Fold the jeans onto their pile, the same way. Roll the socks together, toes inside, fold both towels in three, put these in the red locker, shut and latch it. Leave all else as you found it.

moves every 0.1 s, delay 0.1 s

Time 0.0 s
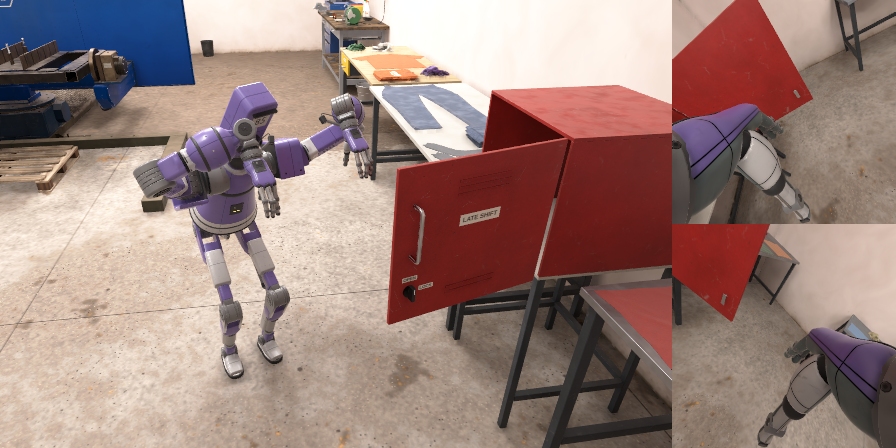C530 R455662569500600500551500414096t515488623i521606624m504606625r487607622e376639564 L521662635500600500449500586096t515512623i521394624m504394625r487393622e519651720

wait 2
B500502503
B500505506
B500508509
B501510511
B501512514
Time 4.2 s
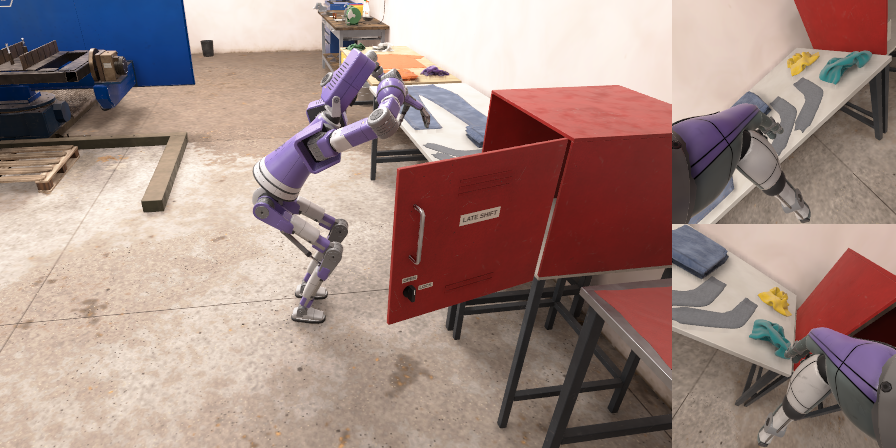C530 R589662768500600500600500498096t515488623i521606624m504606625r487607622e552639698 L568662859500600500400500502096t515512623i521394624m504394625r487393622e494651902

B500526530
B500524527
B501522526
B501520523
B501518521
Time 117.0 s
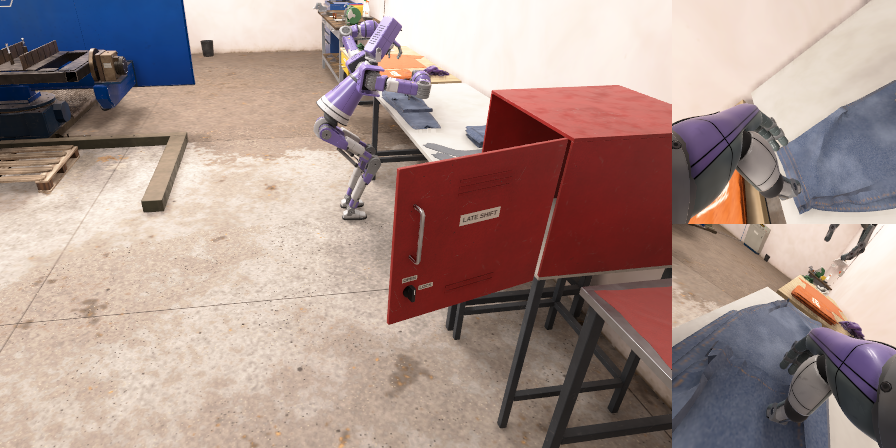C530 R630722999497599516484484597054t515513624i521581626m504581626r487582622e637685999 L608670999489599499402489485052t514487624i521420626m504420625r487420622e517629999

R517500522501500500500e502502521
R516500524e502501523
R514500524e501501523
R512500522e501499523
R508498518500501499500
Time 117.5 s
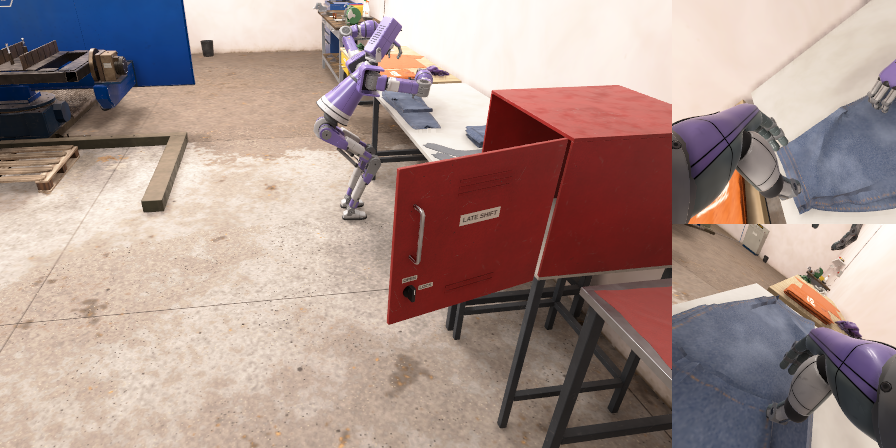C530 R638722999496599516484483597054t515512624i521581626m504581626r487582622e638686999 L608669999489599499402489485052t514487624i521420626m504420625r487420622e517629999

R505495514498501499500
R503485511496500499500
R502477508495500499500
R501473506495500499500
R500474503496500499500
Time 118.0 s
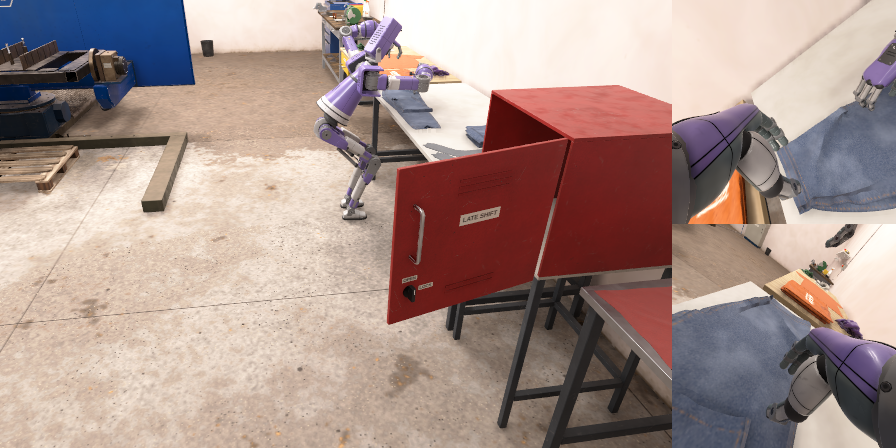C530 R640714999498600510484490598054t515512624i521581626m504581626r487582622e638678999 L608669999489599499402489485052t514487624i521420626m504420625r487420622e517629999

R500477499496500499500
R500479496496500499500
R499481494497500499500
R499481492497500499500e499482496
R498481489496500500500
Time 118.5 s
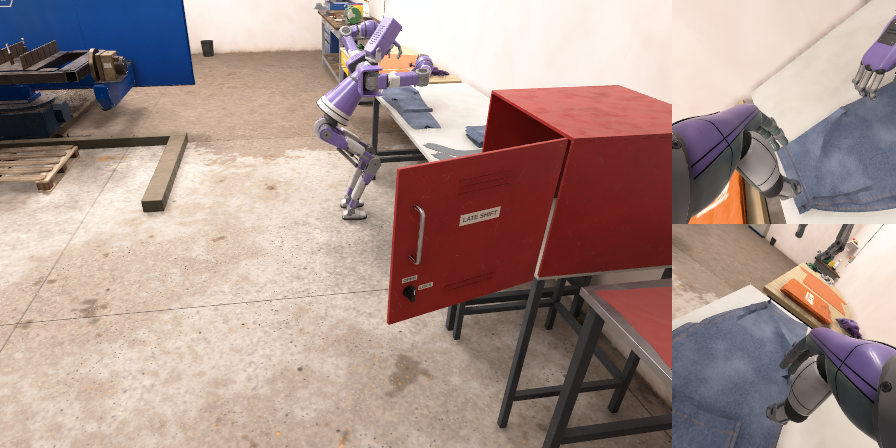C530 R640703999499600503484497599054t515512624i521581626m504581626r487582622e638670999 L608669999489599499402489485052t514487624i521420626m504420625r487420622e517629999

R498481486496500500500m500499500r500499500
R498483483497500500500
R498483481497500499500t500501500
R497484478496500499500
R496485476496500500500i500499500
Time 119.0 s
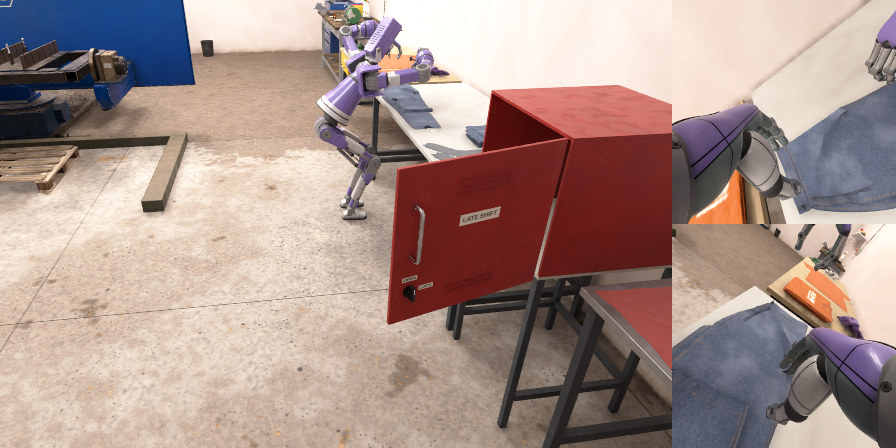C530 R639693999501600497484503599053t515513624i521581626m504581626r487581622e638663999 L608669999489599499402489485052t514487624i521420626m504420625r487420622e517629999

R496485474497500500500
R496486471497500500500
R496490475497500500500
R497493481497500500500e497491486
R498496490e498494491
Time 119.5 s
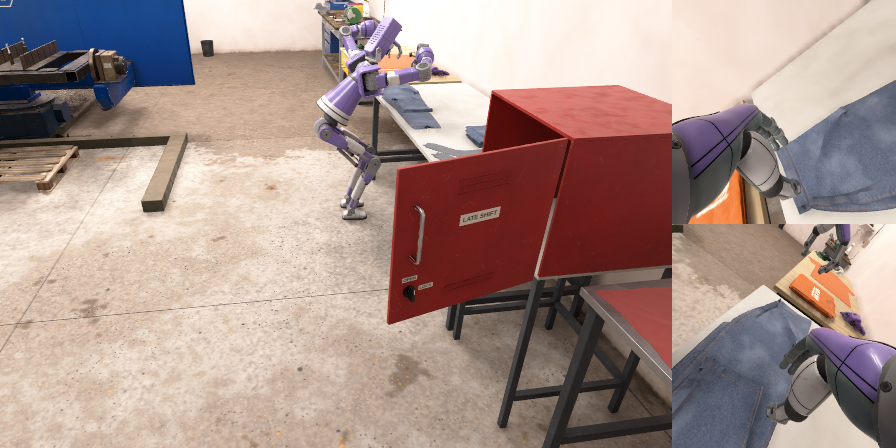C530 R636687999501600492485508598052t515513624i521580626m504580626r487581622e637659999 L608669999490599499402489485052t514487624i521420626m504420625r487420622e517628999

hold
L500500500
hold
R500500498
R500498487501500500500
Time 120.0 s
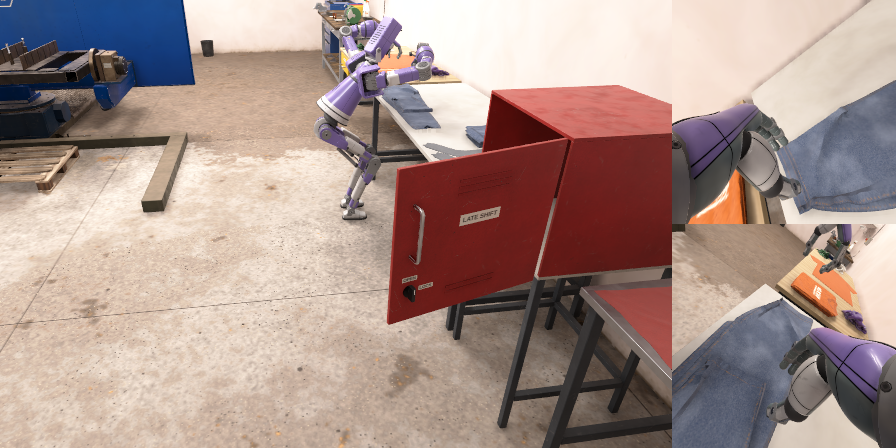C530 R636687999501600491485509598052t515513624i521580626m504580626r487581622e637659999 L608669999490599499402489485052t514487624i521420626m504420625r487420622e517629999

R501495474t500501500m500499500r500499500
R502492460502500500500i500499500
R501492452502500500500r500499500e491505454
R501493447502500501500t500501500e487506450
R501494447502500501500m500499500r500499500e484508452
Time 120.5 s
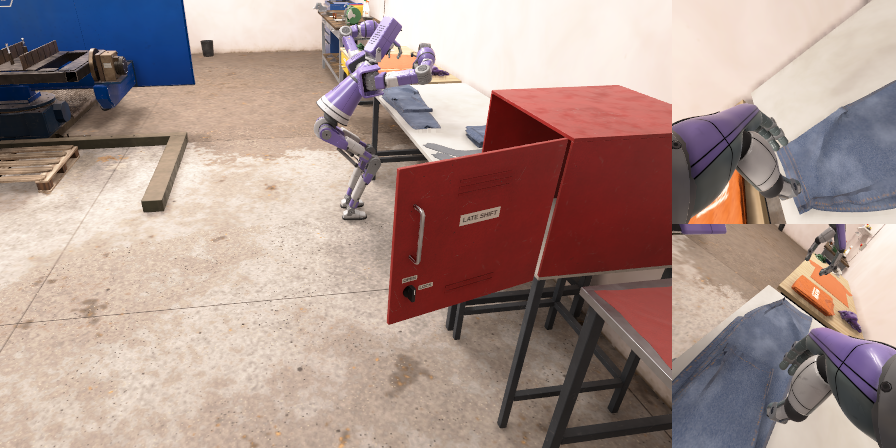C530 R637683999501600495485505599051t515514624i521579626m504580626r487580622e633661990 L608669999490599499402489485052t514487624i521420626m504420625r487420622e517629999

R502496447502500501500t500505500i499497500m500498500e481508454
R502496447t499500500i500499500m500499500r500499500
R502498449501500501500t499500500i500499500
R502499449502500501500t500499500
R501500448502499500500
